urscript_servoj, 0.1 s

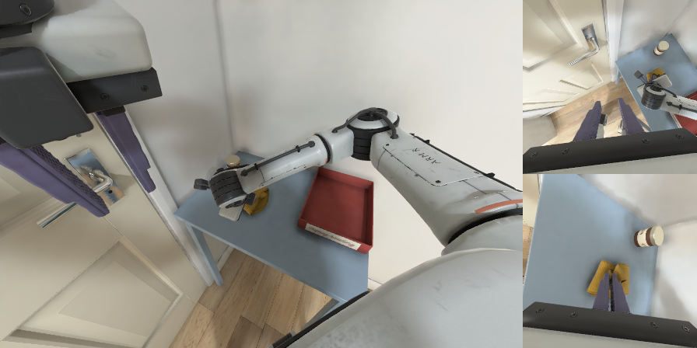R joints 87 26 -105 109 49 -92 45, 520 -152 43, 52 -30 -80, 52 -64 57, 5. L joints 133 19 -84 108 118 -101 110, 341 54 350, 29 10 -95, 34 -94 0, 40. Torso joints 305. Base. Head -25 42. Camera 146 -35 501, 67 -31 -67, -42 -91 0
servoj([1.5147, 0.4591, -1.8304, 1.8945, 0.8524, -1.6013, 0.7780]) # right
rq_move(245) # right
servoj([2.3256, 0.3400, -1.4696, 1.8876, 2.0638, -1.7693, 1.9265]) # left
rq_move(175) # left
set_torso([0.305])
set_base([0.000, 0.000, 0.0000])
set_head([-0.4372, 0.7319])

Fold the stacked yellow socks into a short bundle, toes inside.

servoj([1.5131, 0.4586, -1.8303, 1.8962, 0.8522, -1.6015, 0.7806]) # right
rq_move(207) # right
set_base([0.000, 0.000, 0.0002])
